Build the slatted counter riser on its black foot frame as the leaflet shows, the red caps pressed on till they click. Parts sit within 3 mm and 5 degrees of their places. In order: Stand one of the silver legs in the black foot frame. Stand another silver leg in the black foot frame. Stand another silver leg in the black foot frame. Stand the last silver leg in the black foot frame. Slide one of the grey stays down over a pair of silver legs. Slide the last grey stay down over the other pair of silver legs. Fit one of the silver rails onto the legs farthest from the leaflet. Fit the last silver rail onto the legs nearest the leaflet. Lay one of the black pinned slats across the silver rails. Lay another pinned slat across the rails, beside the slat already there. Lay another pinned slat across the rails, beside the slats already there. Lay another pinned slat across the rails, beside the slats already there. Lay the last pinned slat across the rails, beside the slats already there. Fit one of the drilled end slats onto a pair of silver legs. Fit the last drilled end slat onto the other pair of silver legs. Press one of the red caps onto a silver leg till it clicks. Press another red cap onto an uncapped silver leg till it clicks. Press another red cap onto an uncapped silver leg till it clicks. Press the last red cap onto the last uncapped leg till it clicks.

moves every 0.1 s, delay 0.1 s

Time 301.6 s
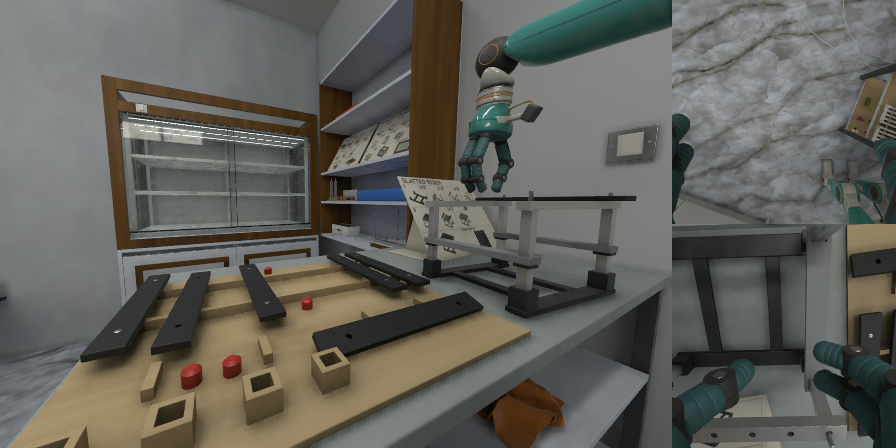C505 R574492370500600502407501463042t500470645i512529646m488529647e610441303 L345458216482597518571500571126t500575645i512426647m488426647e425419226 E454506

R449509492
R449510492
R449510491500499501500
R449510491
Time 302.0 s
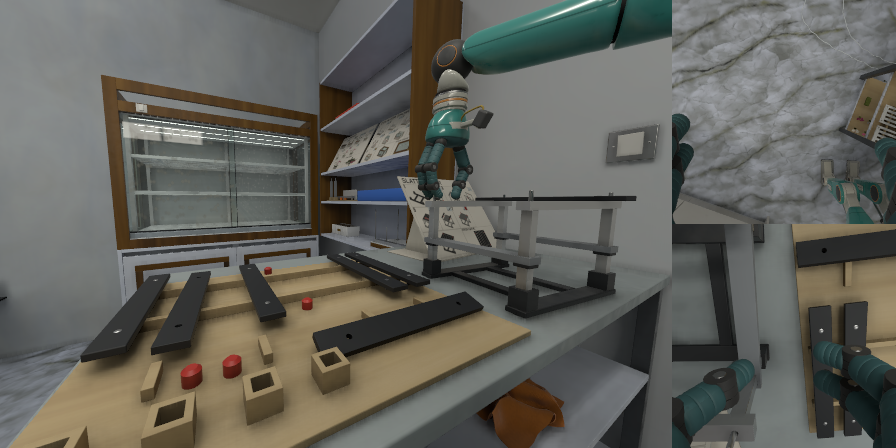C505 R551496367500600502408501461042t500470645i512529646m488529647e604444312 L345458216482597518571500571126t500575645i512426647m488426647e425419226 E454506

R449510491499499500500
R449511491499498500500
R449512492
R449512492e466511524
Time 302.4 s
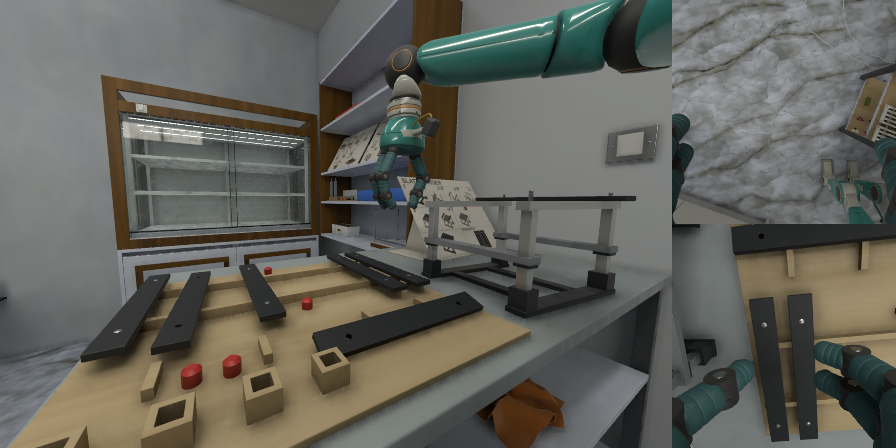C505 R528501363500600501409500459042t500470645i512529646m488529647e593449325 L345458216482597518571500571126t500575645i512426647m488426647e425419226 E454506

R449512492500499500500
R449512491
R450514491500499500500
R450515492500499501500
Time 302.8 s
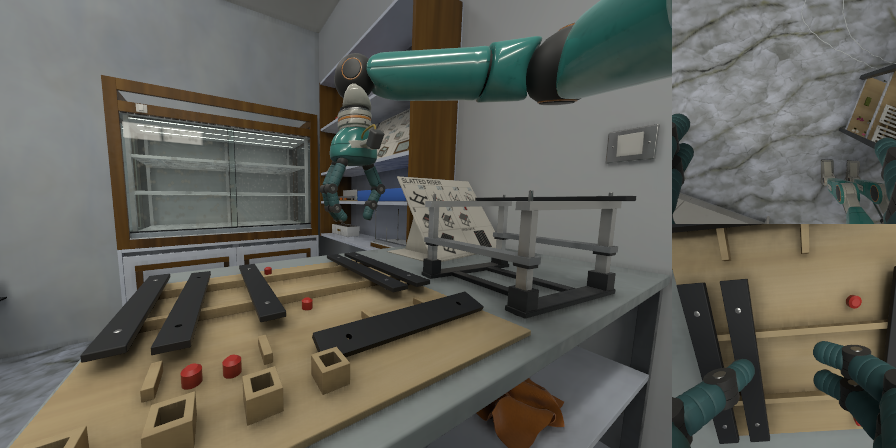C505 R505507359500600500409501458042t500470645i512529646m488529647e576455335 L345458216482597518571500571126t500575645i512426647m488426647e425419226 E454506

R450516492500499501500
R451517491500499500500
R452518491500499500500
R456521493
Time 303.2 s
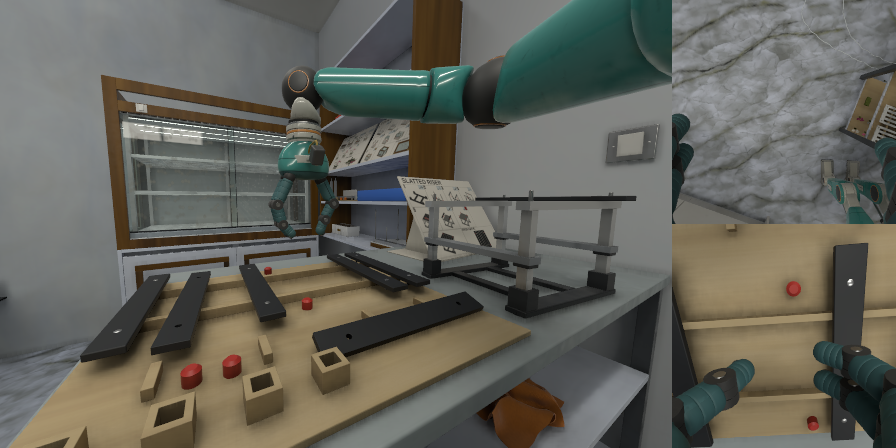C505 R483514355500600500410500457042t500470645i512529646m488529647e556461341 L345457216482597518571500571126t500575645i512426647m488426647e425419226 E454506

R462522494500499501500
R475520496e476508500
R486516498
R495509499
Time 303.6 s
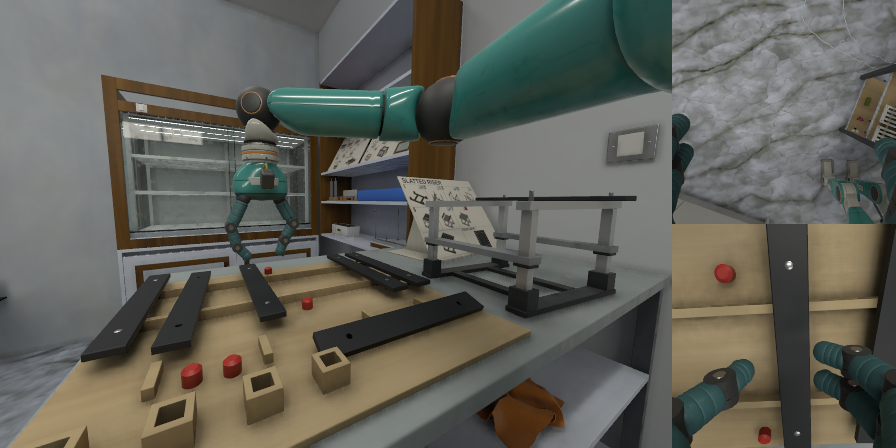C505 R467523353500600500410500455042t500470645i512529646m488529647e541466342 L345457216482597518571500571126t500575645i512426647m488426647e426419226 E454506

R499503499
hold
hold
R500508501500499500500
